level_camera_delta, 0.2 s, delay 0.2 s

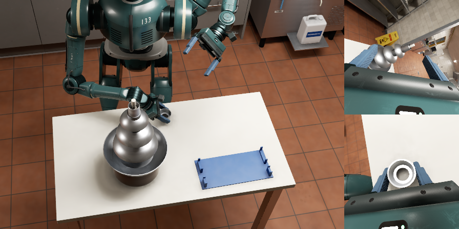R 42 1706 1289, 67 74 7, 10 1 -99, 56. L 141 1238 1181, -53 25 -81, -68 -69 23, 110. Base. Camera 2470, 3 80 60, 100 -4 0

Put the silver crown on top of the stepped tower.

R498459497500501500490 B500500500
